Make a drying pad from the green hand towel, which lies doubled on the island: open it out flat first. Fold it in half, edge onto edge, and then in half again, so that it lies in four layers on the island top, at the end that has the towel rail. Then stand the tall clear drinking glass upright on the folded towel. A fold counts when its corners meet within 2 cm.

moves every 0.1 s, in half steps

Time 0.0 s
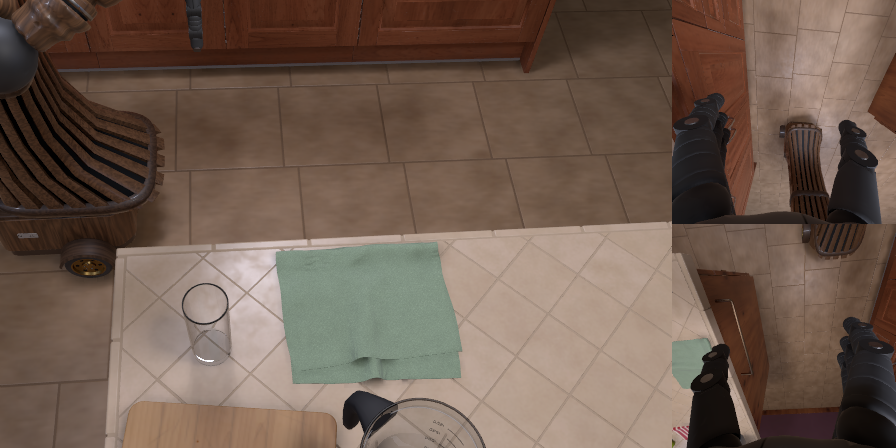C557 R465716497501600500490500600126t500425645i523574647m500574647r477574647e406695446 L529763664500600500509500400126t500576645i523426647m500426647r477426647e446728656

Rt500501500i500499500m500499500r500499500
R511500491500506497500t500509500i500491500m500491500r500491500
R530502479497516492500t500512500i500488500m500488500r500488500
R549504461494530486500t500511499i500489499m500489499r500489499
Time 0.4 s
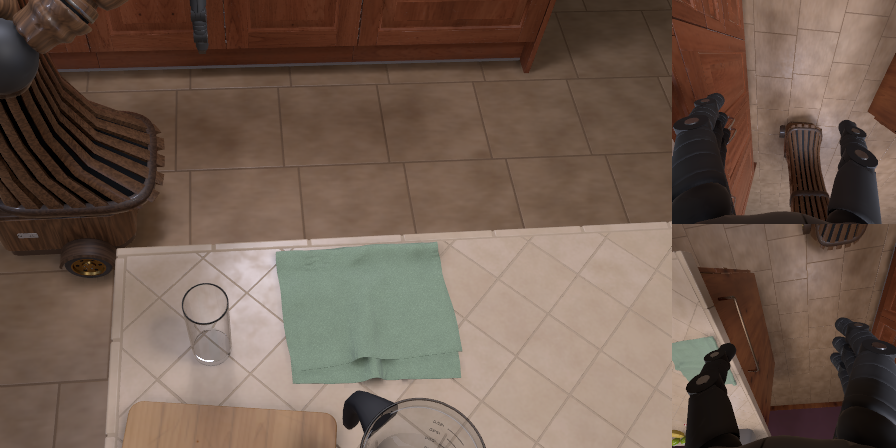C557 R469717494505600499499501600111t500434646i523563647m500563647r477563647e407696446 L529763664500600500509500400126t500576645i523426647m500426647r477426647e447728656

R568508443491542481500t500508499i500497499m500497499r500497499
R576510428489548479500t500503500i500496500m500496500r500496500
R574510421488550478500t500501502
R568510416488552478500t500498500
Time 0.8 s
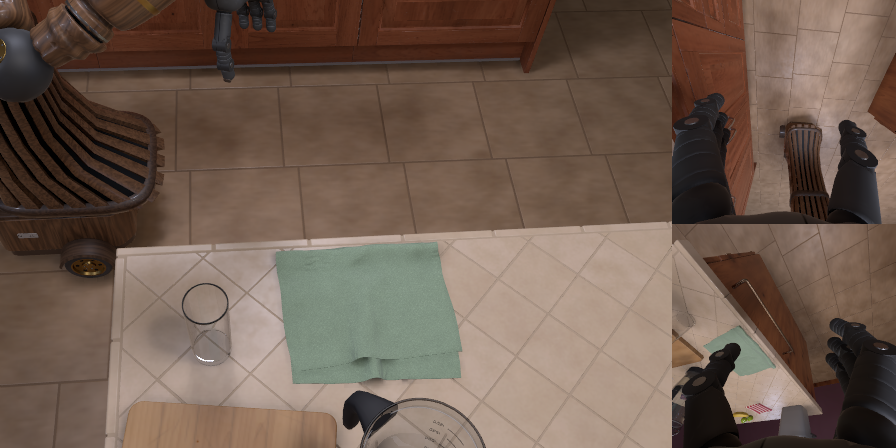C557 R486719478517598487535506593103t500438646i523559647m500559647r477559647e409702448 L529763664500600500509500400126t500576645i523426647m500426647r477426647e447728656

R561512412486554479500t500501500i500499500m500499500r500499500
R552514407483554480500t500509501i500495501m500495501r500495501
R543516404482554481500t500503499i500500499m500500499r500500499
R535520399481556483500t500505500i500497500m500497500r500497500
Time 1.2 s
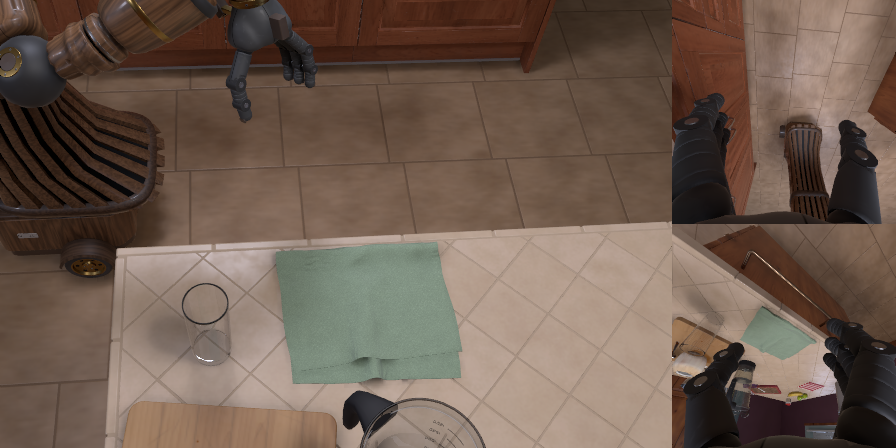C557 R497722457521593469571508570096t500442646i523556647m500556647r477556647e412708451 L529763664500600500509500400126t500576645i523426647m500426647r477426647e447728656

R526522397479558484500t500498499i500502500m500502500r500502500
R515524397475558486500i500502500m500502500r500502500
R505526396474558487500
R495528398470560489500
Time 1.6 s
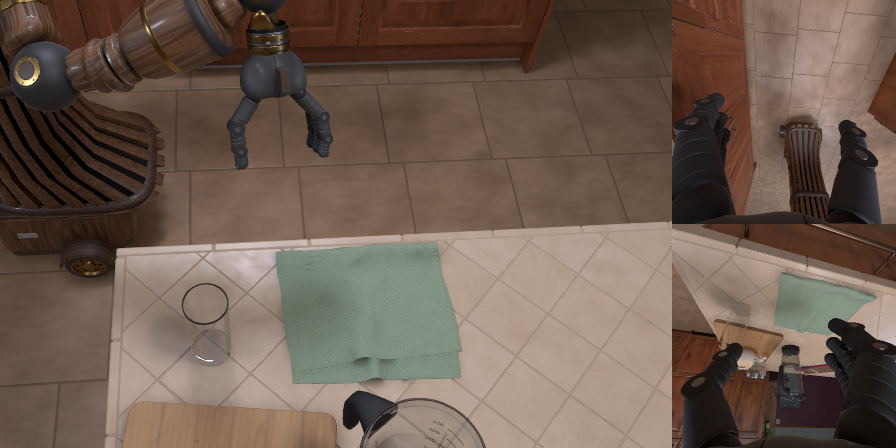C557 R500728434510584446595509531099t500441645i523558647m500558647r477558647e416715456 L529763664500600500509500400126t500576645i523426647m500426647r477426647e447728656

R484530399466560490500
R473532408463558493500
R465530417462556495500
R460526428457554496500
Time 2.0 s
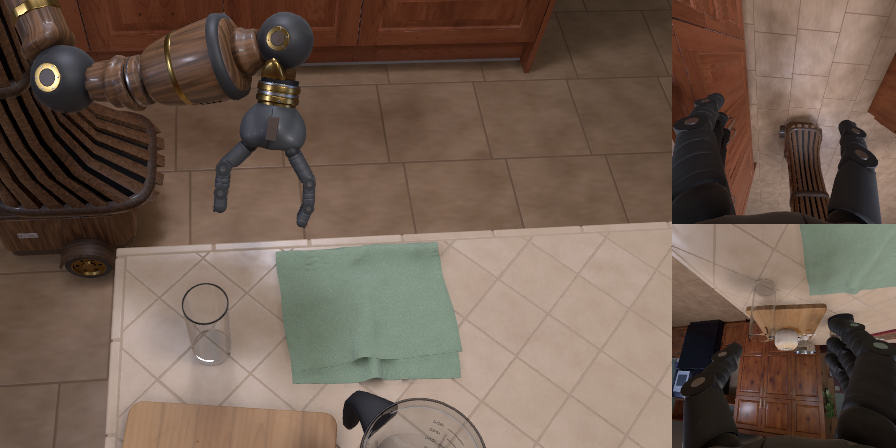C557 R493734413486566426599506486099t500440645i523558647m500558647r477558647e420722462 L529763664500600500509500400126t500576645i523426647m500426647r477426647e447728656

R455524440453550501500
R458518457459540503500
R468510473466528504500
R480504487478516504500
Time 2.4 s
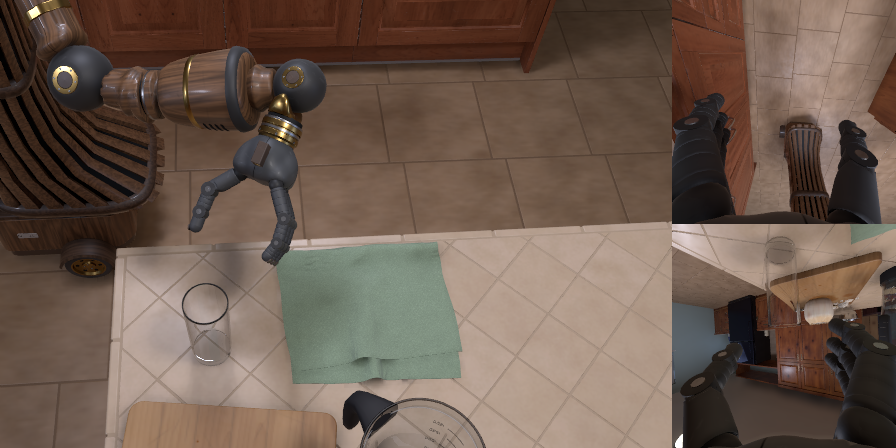C557 R485738405463544418591501459099t500440645i523558647m500558647r477558647e423728468 L529763664500600500509500400126t500576645i523426647m500426647r477426647e447728656

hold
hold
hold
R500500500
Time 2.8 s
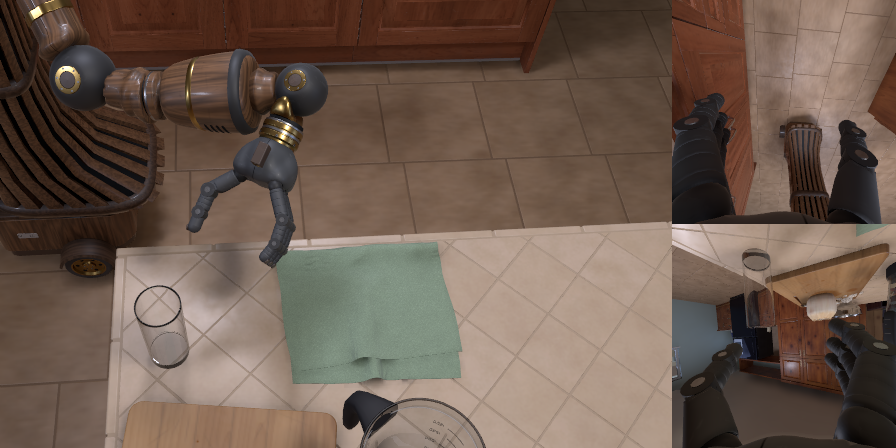C557 R485738405462542417591500459099t500440645i523558647m500558647r477558647e424729469 L529763664500600500510500400126t500576645i523426647m500426647r477426647e446728656

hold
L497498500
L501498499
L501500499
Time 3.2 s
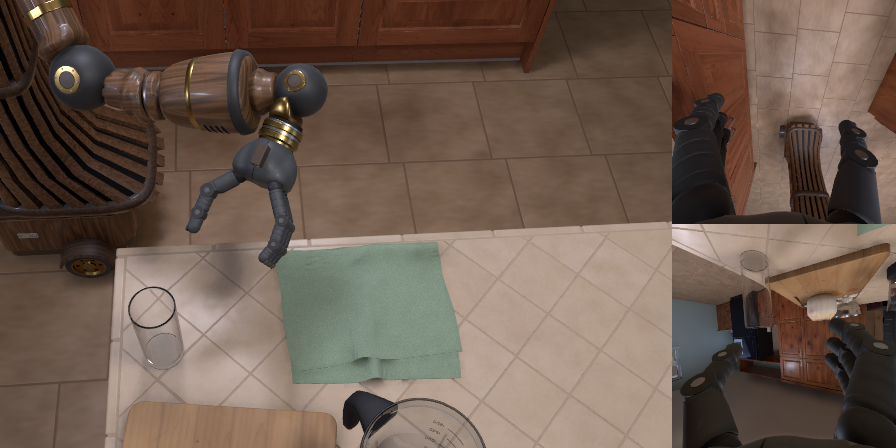C557 R484738405462542418591500458099t500440645i523558647m500558647r477558647e424729469 L529763664500600500509500400126t500576645i523426647m500426647r477426647e446728656

R497500497500502500500
R488504489501512499500
R478508480506524497500
R472512472506532497500 L499498501
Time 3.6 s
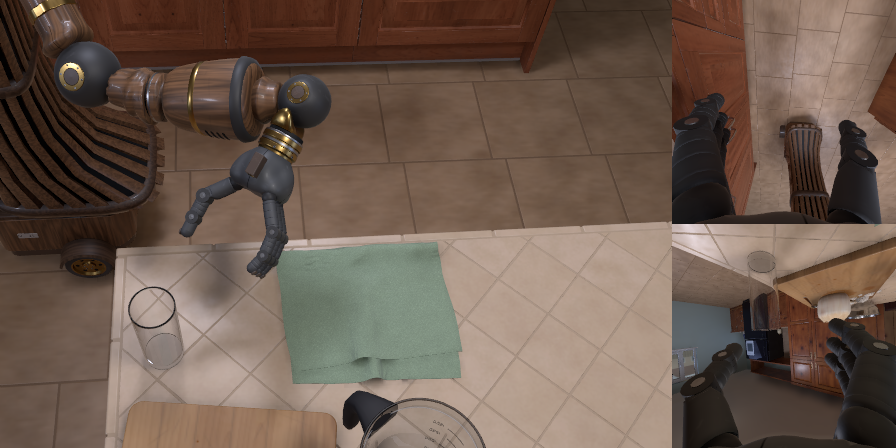C557 R481739401453545424585500447100t500440645i523558647m500558647r477558647e426727469 L529763664500600500509500400126t500576645i523426647m500426647r477426647e447728656

R469514466501538499500
R467516465499538501500
R466518466497536503500
R463520469497528503500
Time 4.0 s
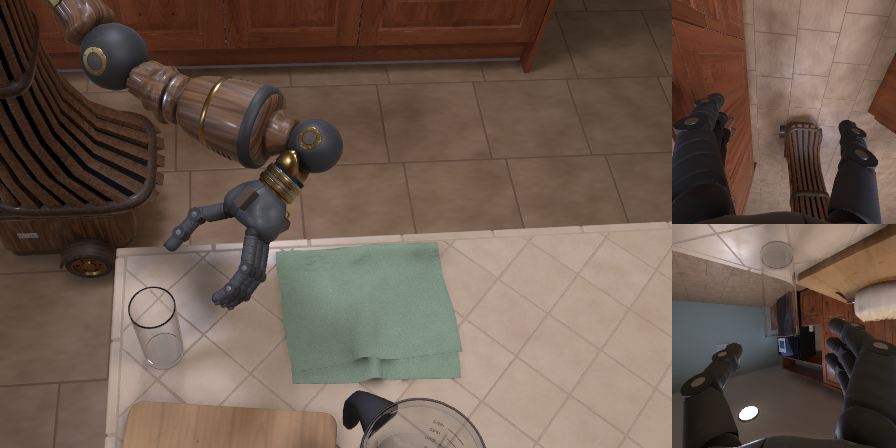C557 R473743394433543440567500426100t500440645i523558647m500558647r477558647e436719471 L529763664500600500509500400126t500576645i523426647m500426647r477426647e446728656

R463522469499518501500
R463524469499510501500
R465526471
R465526473
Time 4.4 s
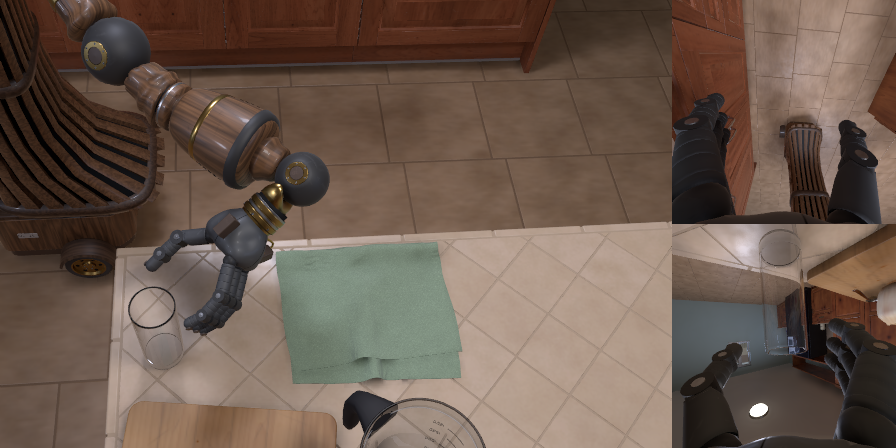C557 R465749388429542444562500421100t500440645i523558647m500558647r477558647e438715470 L529763664500600500509500400126t500576645i523426647m500426647r477426647e446728656

R465526473
R469524475
R473522479
R482514487
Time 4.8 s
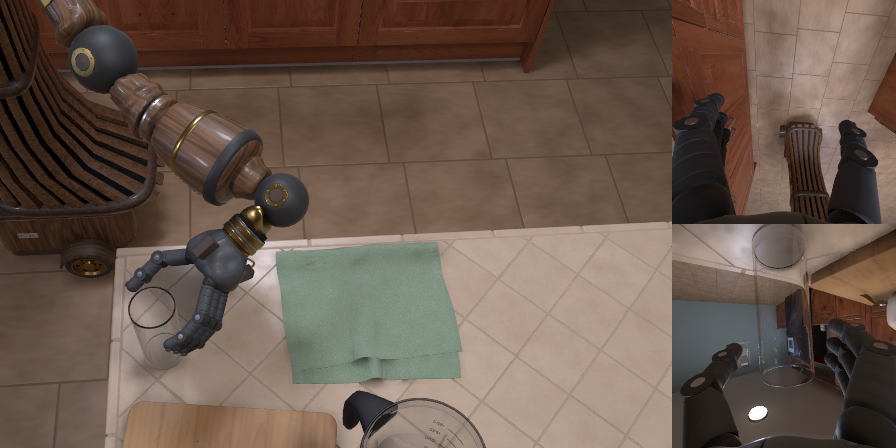C557 R459754383429542444562500422100t500440645i523558647m500558647r477558647e434717468 L528763664500600500510500400126t500576645i523426647m500426647r477426647e446728656

hold
hold
hold
hold
R497500500
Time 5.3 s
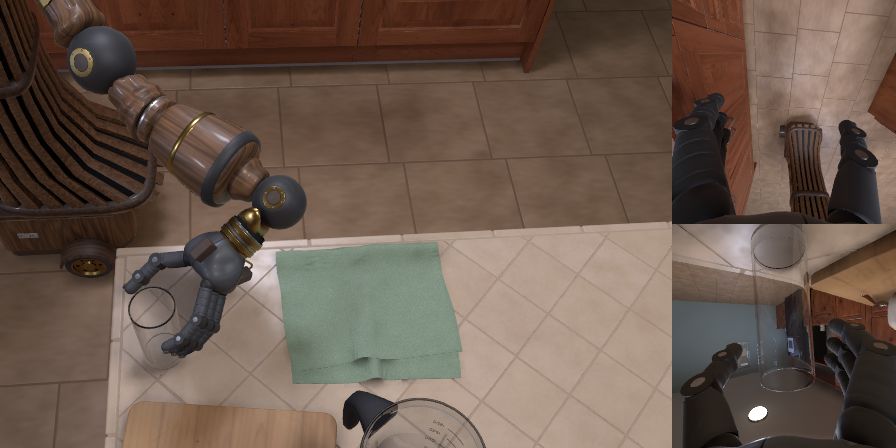C557 R459754382429542444562500422100t500440645i523558647m500558647r477558647e433717467 L529763664500600500509500400126t500576645i523426647m500426647r477426647e446728656

R497498500
hold
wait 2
Rt500506500i500495500m500495500r500495500
hold
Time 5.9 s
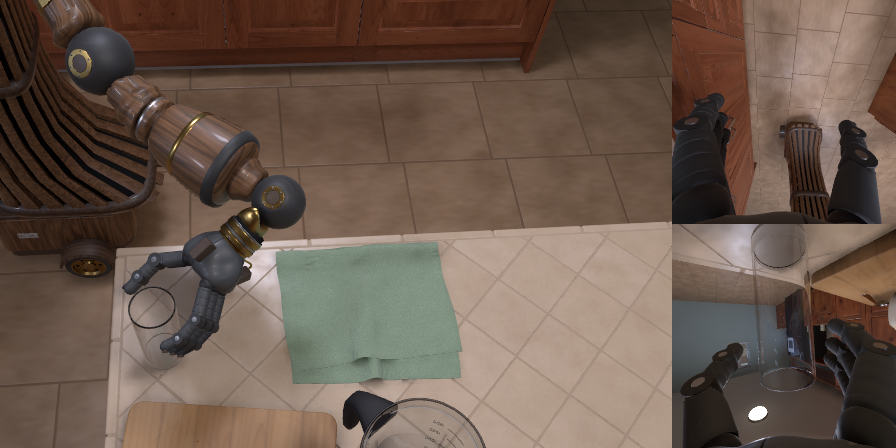C557 R458754382429542444562500422095t500443645i523556647m500556647r477556647e432717467 L529763664500600500509500400126t500576645i523426647m500426647r477426647e446728656

Ri500495500m500495500r500495500
Ri500495500m500495500r500495500
Ri500495500m500495500r500495500
Rt500502500i500495500m500495500r500495500
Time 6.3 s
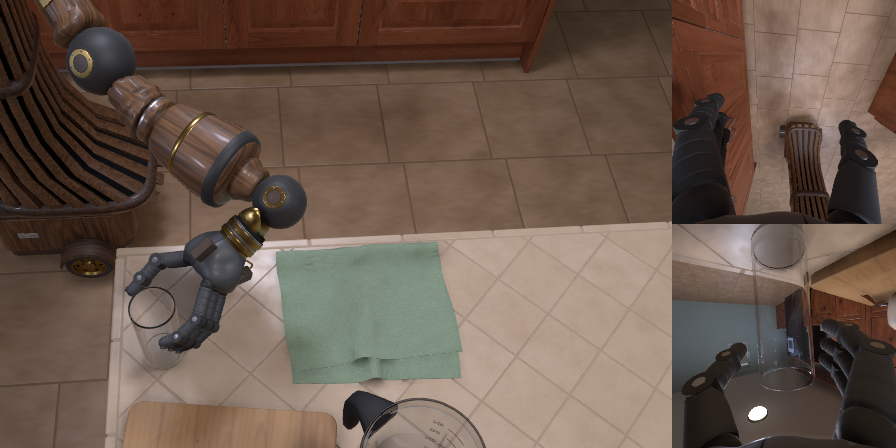C557 R459754382429542444562500422086t500446645i523550647m500550647r477550647e433717467 L529763664500600500509500400126t500576645i523426647m500426647r477426647e447728656

R497500500t500503500i500495500m500495500r500495500
R496498499t500504500i500495500m500495500r500495500 L497498500
Rt500504500i500495500m500495500r500495500
R504500501t500504500i500495500m500495500r500495500
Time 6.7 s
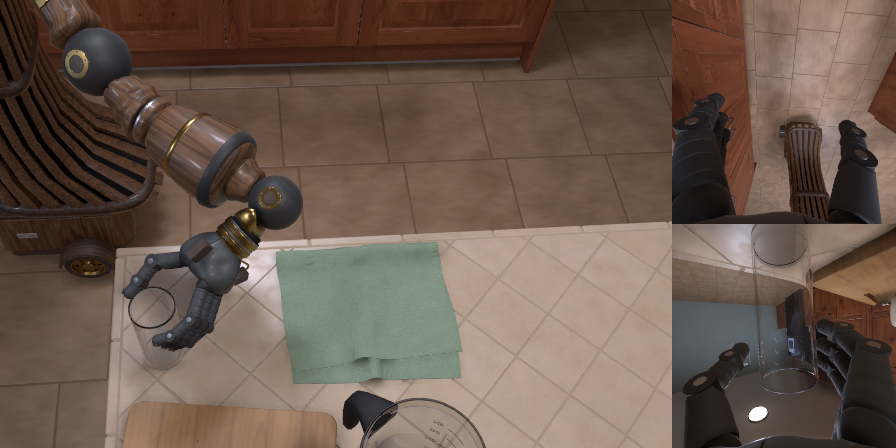C557 R457754382429542444562500422077t500449645i523544647m500544647r477544647e432718467 L528763664500600500509500400126t500576645i523426647m500426647r477426647e446728656

R506500503t500504500i500495500m500495500r500495500
Rt500505500i500495500m500495500r500495500
Ri500495500m500495500r500495500
Rt500504500i500495500m500495500r500495500
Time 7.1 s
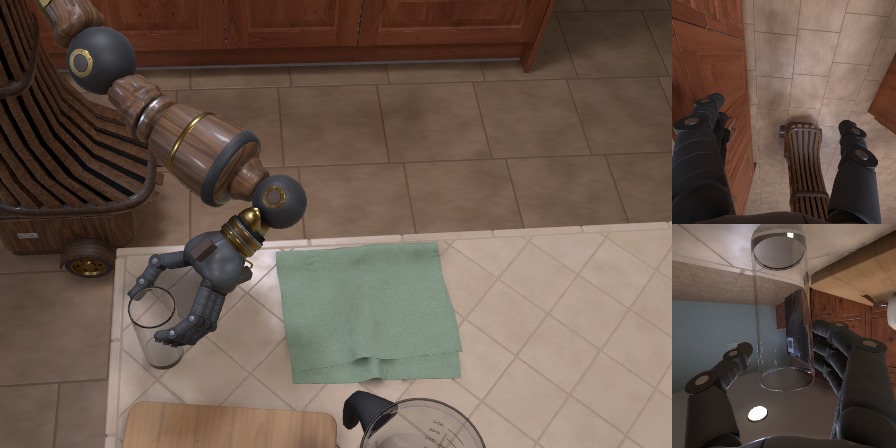C557 R459754382429542444562500422067t500454645i523539647m500539647r477538647e433717467 L529763664500600500510500400126t500576645i523426647m500426647r477426647e447728656

Rt500504500i500499500m500501500r500495500 L497498497
Rt500504500i500501500m500501500r500495500
Rt500505500r500495500
Rt500505500r500500499
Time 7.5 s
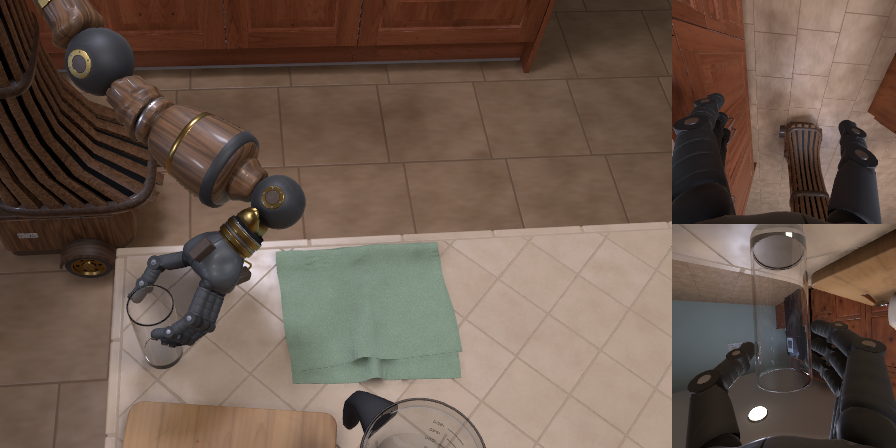C557 R458754382429542444562500422063t500458645i523539647m500539647r477534647e432718467 L529763664500600500510500400126t500576645i523426647m500426647r477426647e447728656

Rt500505500r500501500
Rt500505500
R500500500t500505500
Rt500502500i500499500m500499500r500498500
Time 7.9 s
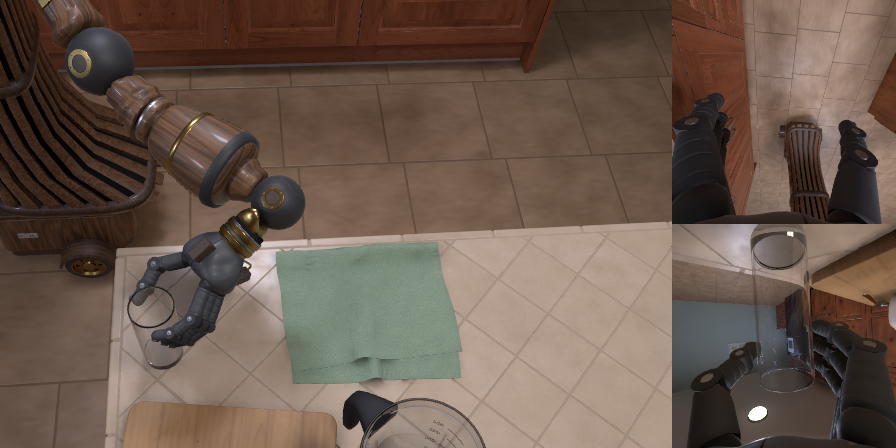C557 R458754382429542444562500422059t500462645i523540647m500539647r477537647e432717467 L529763664500600500509500400126t500576645i523426647m500426647r477426647e447728656

Rt500508498i500495499m500495499r500494499
Rt500514497i500491499m500491499r500490498
Rt500516496i500490499m500491499r500490498
Rt500517496i500489499m500490499r500489498
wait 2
Rr500489499
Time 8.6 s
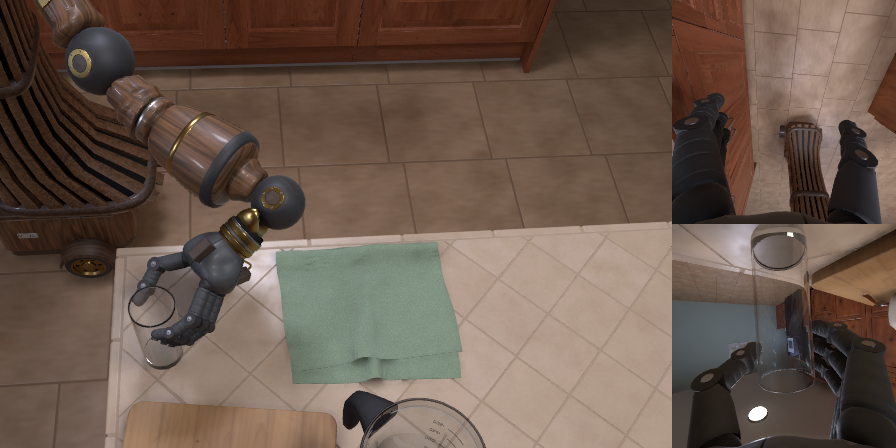C557 R458754382429542444562500422056t500464645i523538646m500538646r477535646e432717467 L529763664500600500509500400126t500576645i523426647m500426647r477426647e446728656

hold
hold
hold
hold
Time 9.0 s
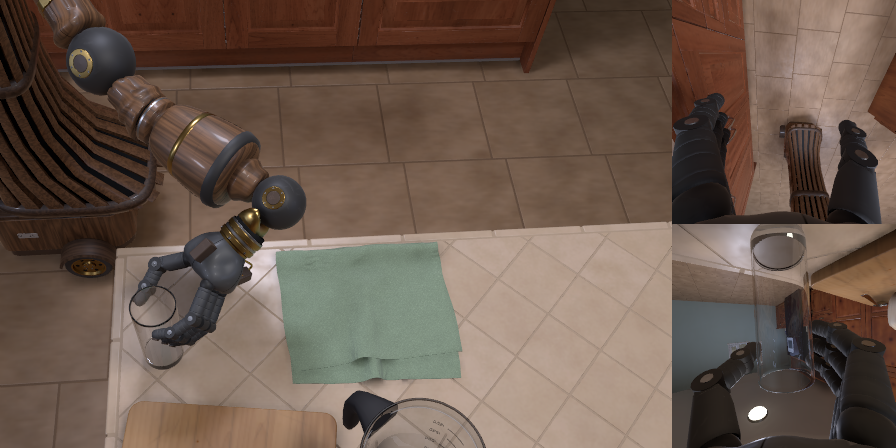C557 R459754382429542444562500422056t500463645i523538646m500537646r477534647e433717467 L529763664500600500510500400126t500576645i523426647m500426647r477426647e446728656

R500500503 L499498501
R500500500 L500498500
R499498499 L501500499
R499480499500498500500
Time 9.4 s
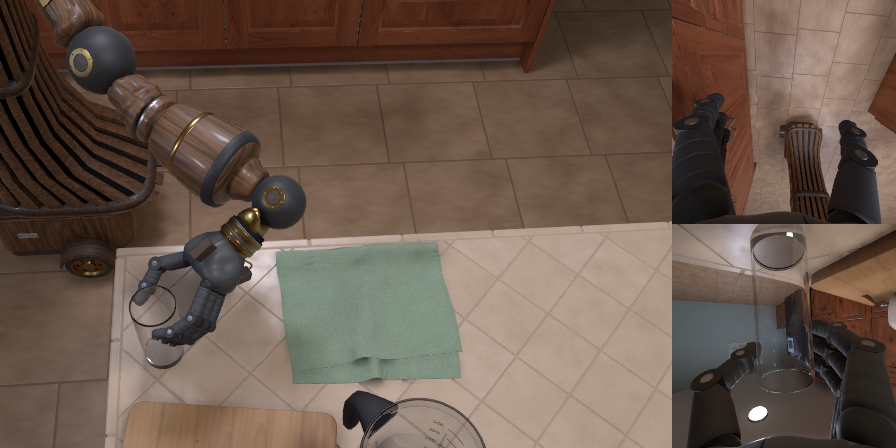C557 R458754382429542444562500422056t500463645i523538646m500537646r477534647e433717467 L529763664500600500509500400126t500576645i523426647m500426647r477426647e446728656

R499456501500494500500
R512444508500484497500
R529448516500476497500
R555466528501464499500
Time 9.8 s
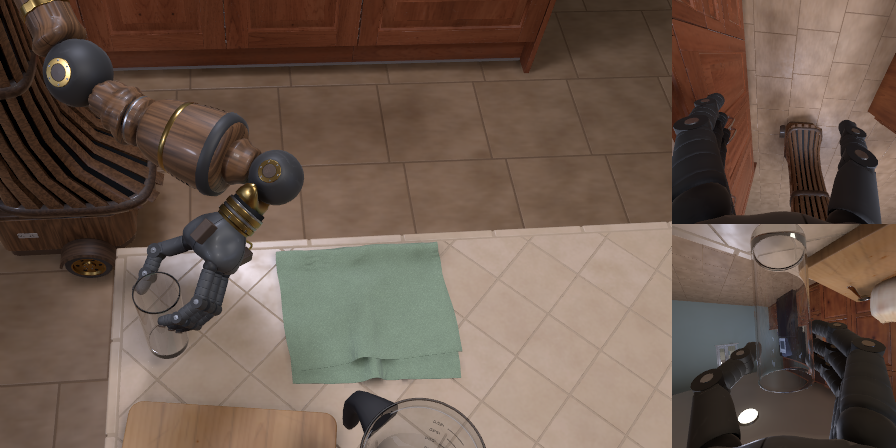C557 R462745384436543436571500429056t500463645i523538646m500537646r477534647e424720463 L528763664500600500509500400126t500576645i523426647m500426647r477426647e447728656

R580484537501454499500
R591496542500450500500 L501500501
R594498542499452501500
R597498542500452500500
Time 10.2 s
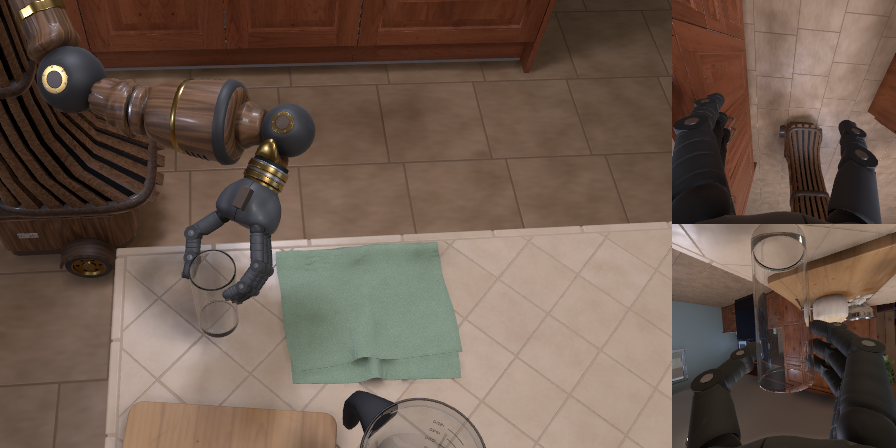C557 R481743392463543418591500459056t500463645i523538646m500537646r477534647e421726465 L529763664500600500509500400126t500576645i523426647m500426647r477426647e447728656

R598498543501452499500
R596496543501452499500
R597498542500452500500
R597498542500452500500
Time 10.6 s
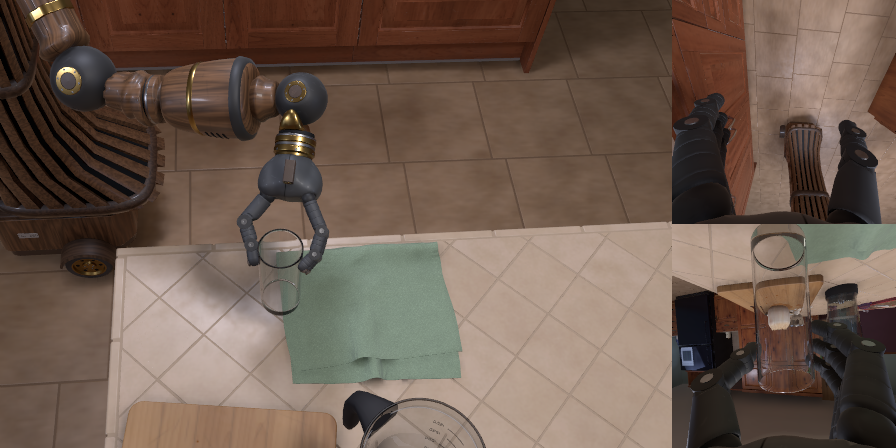C557 R504743401494544410600500494056t500463645i523538646m500537646r477534647e424731470 L529763664500600500510500400126t500576645i523426647m500426647r477426647e447728656

R594498539501452499500
R594494539501452499500
R598496541500454500500 L499498501
R604500543500454500500
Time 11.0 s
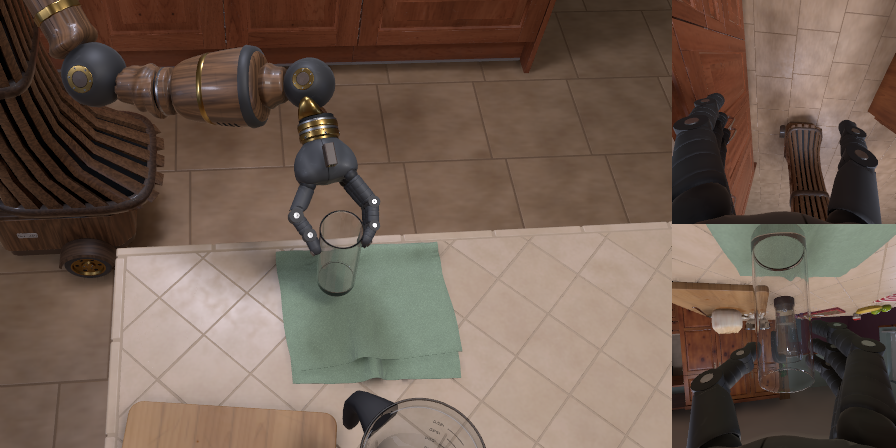C557 R525743410525545414596501529056t500463645i523538646m500537646r477534647e428733475 L528763664500600500509500400126t500576645i523426647m500426647r477426647e446728656

R604498543501456499500 L501502501
R600498542500458497500
R597496539499458499500
R595498538499458499500
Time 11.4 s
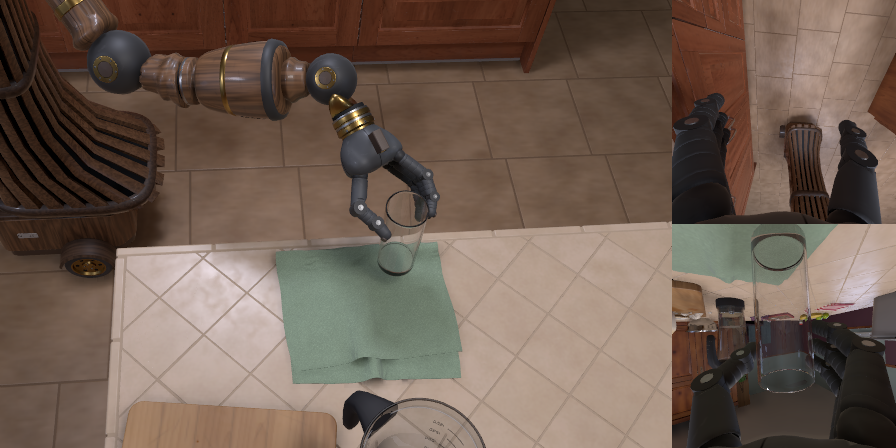C557 R549743420552544426582501558056t500463645i523538646m500537646r477534647e436732482 L529763664500600500510500400126t500576645i523426647m500426647r477426647e446728656

R595498535501460499500
R589502532501464499500
R582504531500468497500
R564512525500476497500
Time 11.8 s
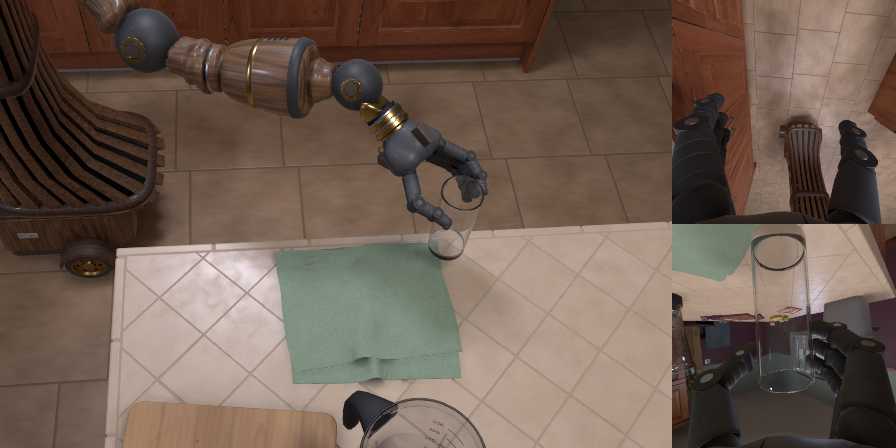C557 R569744428570543443563500577056t500463645i523538646m500537646r477534647e447725488 L529763664500600500509500400126t500576645i523426647m500426647r477426647e446728656

R545518519499482499500 L499498501
R529528513500486500500
R520532508501490499500
R509522502
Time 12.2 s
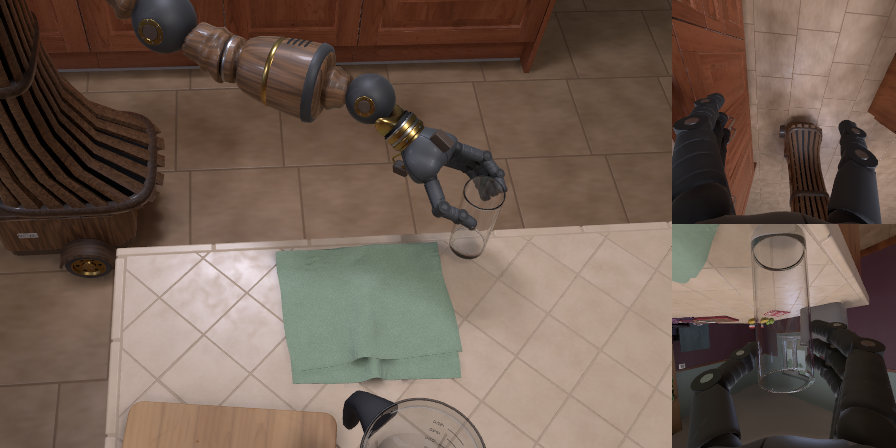C557 R577750431576542451554500584056t500463645i523538646m500537646r477534647e453718491 L529763664500600500509500400126t500576645i523426647m500426647r477426647e447728656

R501508501
R499498501
hold
L497498500
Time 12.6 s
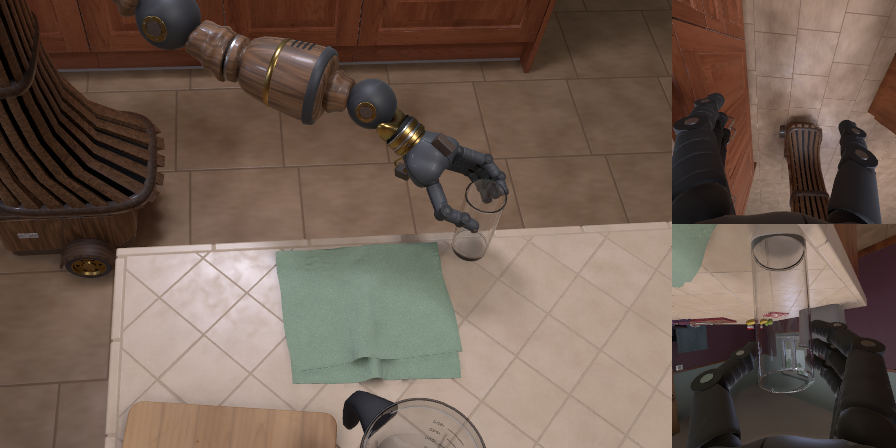C557 R578751432576542451554500584056t500463645i523538646m500537646r477534647e454717492 L529763664500600500510500400126t500576645i523426647m500426647r477426647e446728656

hold
R497498497500500500500 L499498499
R497504497 L501500499
R499508499 L501500499
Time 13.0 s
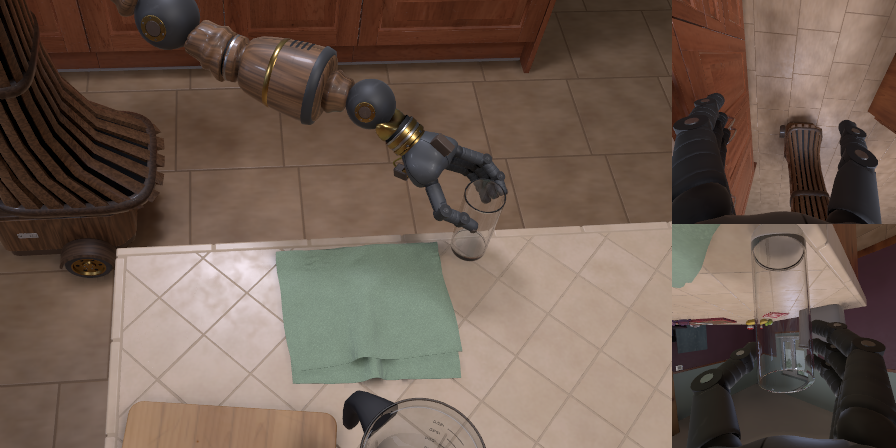C557 R578752431576542451554500584056t500463645i523538646m500537646r477534647e454718492 L529763664500600500509500400126t500576645i523426647m500426647r477426647e446728656

R499508501
R499506501
R499508501
R499508501
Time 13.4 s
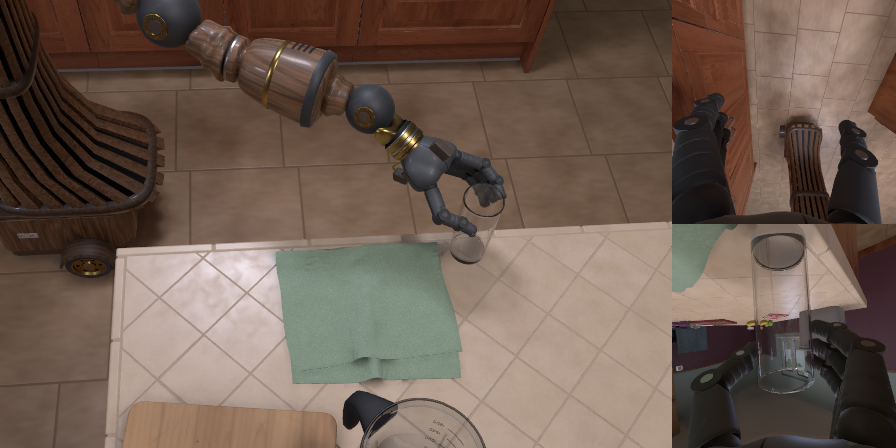C557 R578754431577542451554500584056t500463645i523537646m500537646r477534647e455717492 L529763664500600500509500400126t500576645i523426647m500426647r477426647e447728656

R499512504
R500498500
R499498499 L501500499
hold
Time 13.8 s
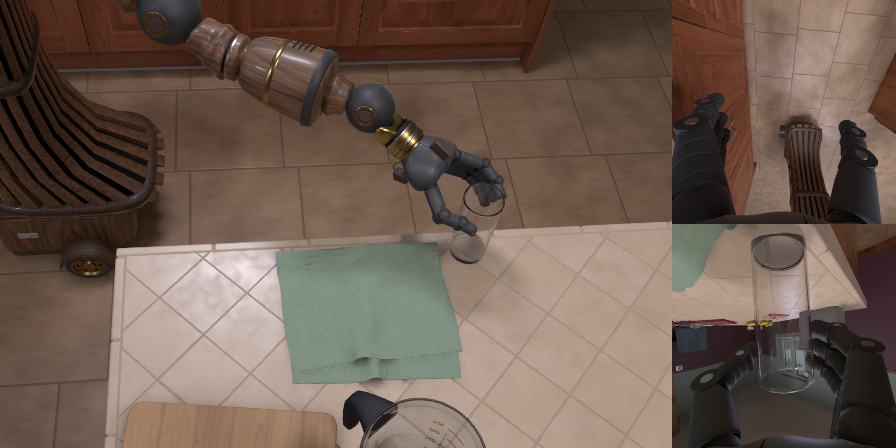C557 R578754431576542451554500584056t500463645i523537646m500537646r477534647e455716492 L529763664500600500509500400126t500576645i523426647m500426647r477426647e447728656

hold
hold
hold
Rt500512498i500493499m500494499r500493498
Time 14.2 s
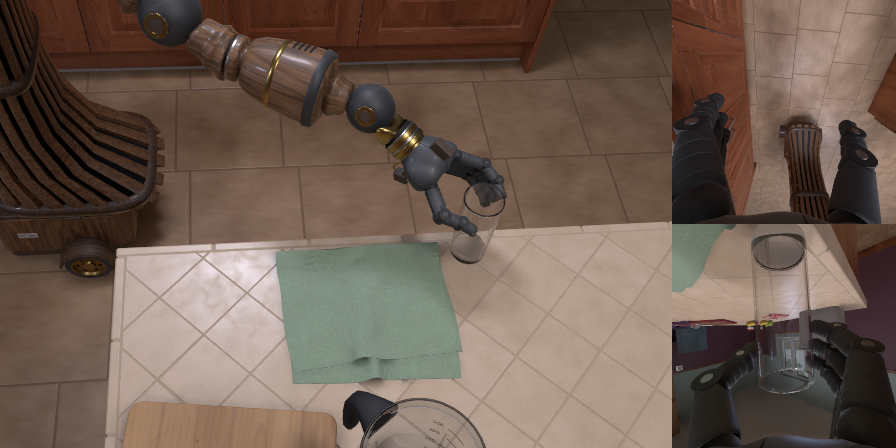C557 R578754431576542451554500584056t500463645i523537646m500537646r477534647e454717492 L529763664500600500509500400126t500576645i523426647m500426647r477426647e447728656

R497500500t500503500i500498500m500498500r500498500
R500500503t500499500i500501500m500501500r500501500 L499498501
Rt500498500i500502500m500502500r500502500
R503500503t500497500i500503500m500504500r500503500
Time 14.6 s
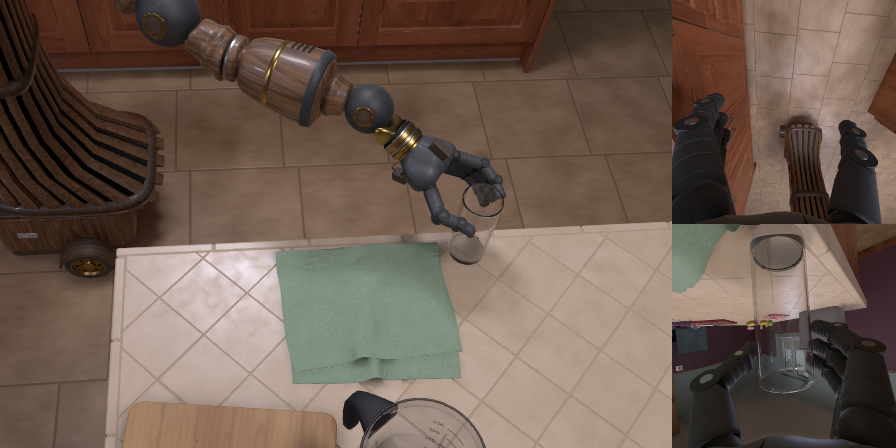C557 R577754431576542451554500584060t500461645i523539647m500539646r477536647e454717492 L529763664500600500510500400126t500576645i523426647m500426647r477426647e447728656

Rt500496500i500505500m500505500r500505500
Rt500486500i500512500m500512500r500515500
Rt500478499i500519500m500518500r500520500
Rt500483500i500514500m500514500
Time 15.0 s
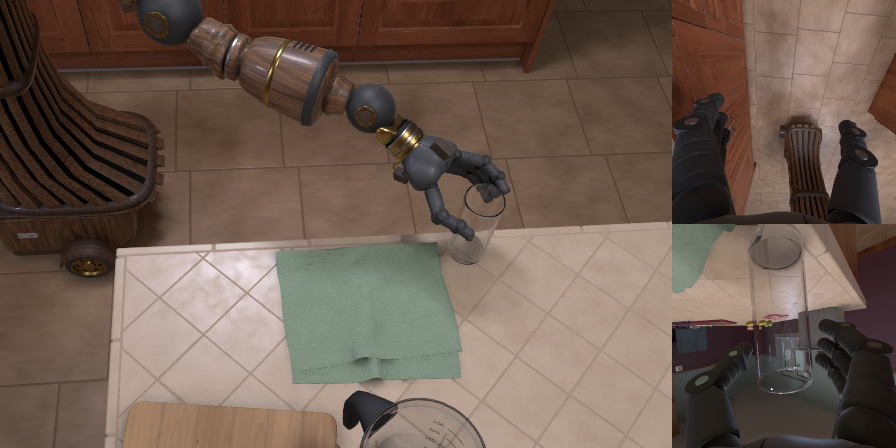C557 R578754432576542451554500584083t500449645i523551647m500551647r477549647e455716493 L529763664500600500510500400126t500576645i523426647m500426647r477426647e447728656

R497498497t500491500
Rt500497500
hold
L499498499
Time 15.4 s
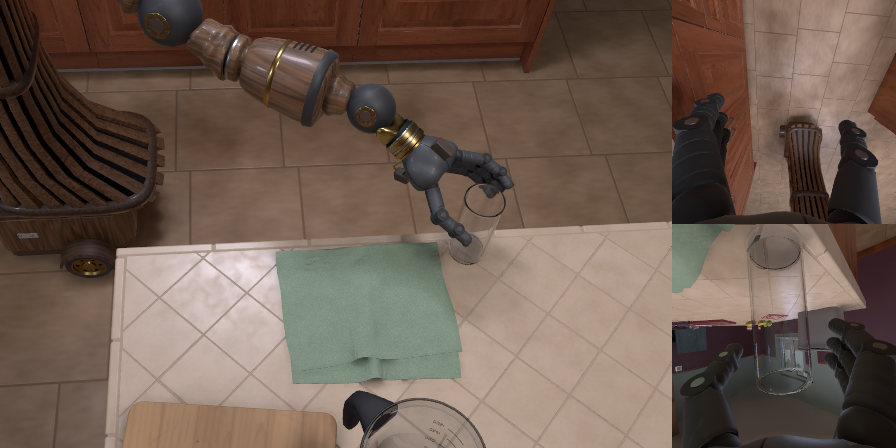C557 R578754432577542452554500584099t500441645i523558647m500558647r477557647e455717493 L529763664500600500510500400126t500576645i523426647m500426647r477426647e446728656

R497498500
R494498500 L501498499
R485496508
R471492514
